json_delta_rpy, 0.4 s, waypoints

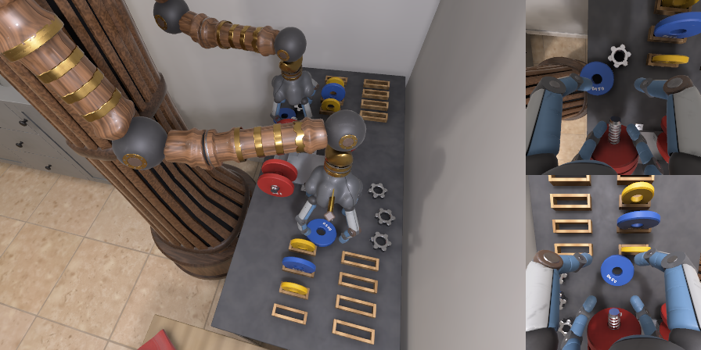R 600 -210 891, 0 -25 -97, -71 68 -18, 108, tips 0 -64 179, 63 0 179, 0 63 179, -63 0 179. L 433 167 891, -1 17 -99, 65 75 12, 91, tips 0 64 179, 64 0 179, -15 -47 175, -64 -11 178. Base. Camera 583 -546 1621, -21 50 -84, 96 26 -9

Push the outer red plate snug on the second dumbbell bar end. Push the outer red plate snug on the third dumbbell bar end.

{"right": {"position": {"x": -0.1, "y": 0.4, "z": -0.2}, "rotation": {"roll": 0.6, "pitch": 0.0, "yaw": 0.0}, "grip": 0.52, "thumb": {"thumb_x": 0.0, "thumb_y": 5.0, "thumb_z": 0.0}, "index": {"index_x": -5.5, "index_y": 0.0, "index_z": 0.0}, "middle": {"middle_x": 0.0, "middle_y": -5.5, "middle_z": 0.0}, "ring": {"ring_x": 5.5, "ring_y": 0.0, "ring_z": 0.0}}, "left": {"position": {"x": -0.5, "y": 0.7, "z": -0.6}, "rotation": {"roll": 0.2, "pitch": 0.0, "yaw": 0.2}, "thumb": {"thumb_x": 0.0, "thumb_y": -6.0, "thumb_z": 0.0}, "index": {"index_x": -6.0, "index_y": 0.0, "index_z": 0.0}, "middle": {"middle_x": 11.9, "middle_y": -1.1, "middle_z": 3.8}, "ring": {"ring_x": 4.1, "ring_y": 10.7, "ring_z": 1.3}}, "base": {"forward": -0.1, "left": 0.0, "turn_left": 0.0}}
